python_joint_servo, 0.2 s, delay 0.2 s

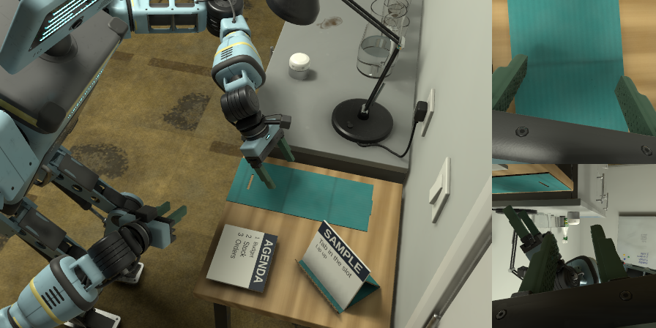R joints 42 51 -19 132 91 -51 -49, 411 -125 867, 24 89 -39, -96 16 -22, 34. L joints 119 29 -97 101 -124 68 64, 610 84 829, 53 -12 -84, -27 -96 -3, 90. Torso joints 333. Base. Camera 739 -750 1807, -17 64 -75, 97 26 1
right.servo_j([0.726, 0.893, -0.335, 2.311, 1.589, -0.898, -0.859])
right.gripper.move(0.034)
left.servo_j([2.080, 0.513, -1.688, 1.770, -2.171, 1.181, 1.125])
left.gripper.move(0.090)
torso.move(0.333)
base.move(0.000, 0.000, 0.000)

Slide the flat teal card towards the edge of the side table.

right.servo_j([0.731, 0.847, -0.406, 2.329, 1.443, -0.871, -0.977])
left.servo_j([2.043, 0.415, -1.657, 1.630, -2.078, 1.319, 1.293])
